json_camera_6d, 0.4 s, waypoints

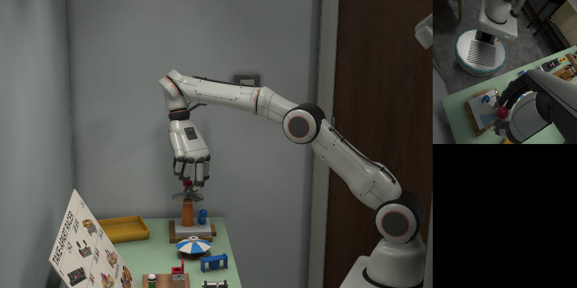R -87 112 2031, -21 84 51, 56 53 -64, 36, tips 21 37 176, 34 95 178, 9 95 178, -14 57 94, -30 55 84. Camera 1581, 1 -96 -26
{"arm": {"position": [-0.087, 0.112, 2.031], "rotation": [0.802, -0.149, 0.578, 0.559, 0.527, -0.640], "gripper": 0.036, "thumb": [0.021, 0.037, 0.176], "index": [0.034, 0.095, 0.178], "middle": [0.009, 0.095, 0.178], "ring": [-0.014, 0.057, 0.094], "little": [-0.030, 0.055, 0.084]}}

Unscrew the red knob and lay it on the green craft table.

{"arm": {"position": [-0.087, 0.112, 2.030], "rotation": [0.796, -0.146, 0.588, 0.566, 0.526, -0.635], "gripper": 0.032, "thumb": [0.021, 0.040, 0.176], "index": [0.034, 0.091, 0.178], "middle": [0.009, 0.092, 0.178], "ring": [-0.014, 0.057, 0.093], "little": [-0.030, 0.055, 0.084]}}
